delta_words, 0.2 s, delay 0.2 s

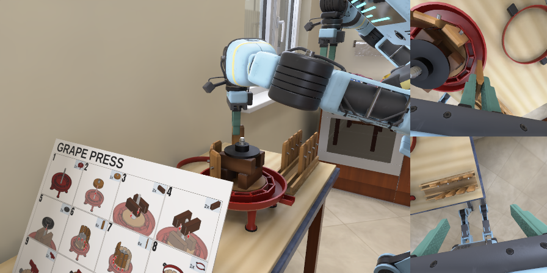R 434 89 1084, 0 100 0, 57 0 82, 110. L 90 257 850, 0 100 0, -2 0 100, 11. Base. Camera 1264, 0 31 95, 100 1 0

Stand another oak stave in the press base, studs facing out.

R right 0 L left 32 up 2 near 30 ccw 23 close 11 B500500500
